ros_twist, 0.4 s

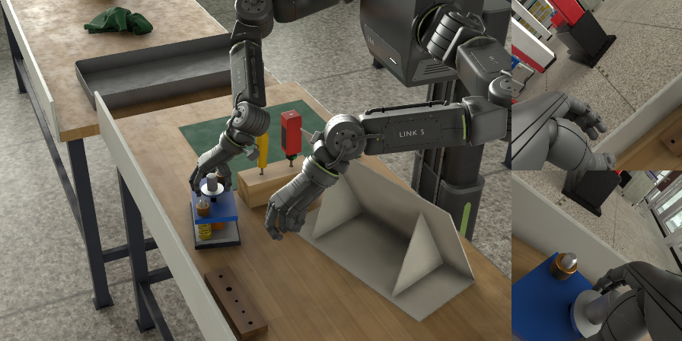R 558 28 104, -1 -1 -100, 99 -14 -1, 56, tips 12 5 105, 20 74 105, 5 74 105, -8 34 55, -18 33 50. L 524 448 296, 0 0 -100, -100 -10 0, 24, tips 13 -21 105, 20 -58 106, 5 -58 105, -9 -34 55, -19 -34 49. Base. Camera 873 1371 1093, -25 -79 -56, -95 31 -1

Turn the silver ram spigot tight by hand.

right_twist: {linear: {x: -0.001, y: 0.000, z: -0.001}, angular: {x: 0.00, y: 0.00, z: 1.53}}
right_gripper: {position: 0.051}
right_thumb: {thumb_x: 0.000, thumb_y: 0.003, thumb_z: 0.000}
right_index: {index_x: 0.003, index_y: -0.002, index_z: 0.000}
right_middle: {middle_x: 0.000, middle_y: -0.004, middle_z: 0.000}
right_ring: {ring_x: 0.000, ring_y: 0.000, ring_z: 0.000}
right_little: {little_x: 0.000, little_y: 0.000, little_z: 0.000}
left_twist: {linear: {x: 0.000, y: 0.001, z: 0.000}, angular: {x: 0.00, y: 0.00, z: 0.00}}
left_gripper: {position: 0.024}
left_thumb: {thumb_x: 0.000, thumb_y: 0.000, thumb_z: 0.000}
left_index: {index_x: 0.000, index_y: 0.000, index_z: 0.000}
left_middle: {middle_x: 0.000, middle_y: 0.000, middle_z: 0.000}
left_ring: {ring_x: 0.000, ring_y: 0.000, ring_z: 0.000}
left_little: {little_x: 0.000, little_y: 0.000, little_z: 0.000}
cmd_vel: {linear: {x: 0.000, y: 0.000}, angular: {z: 0.000}}
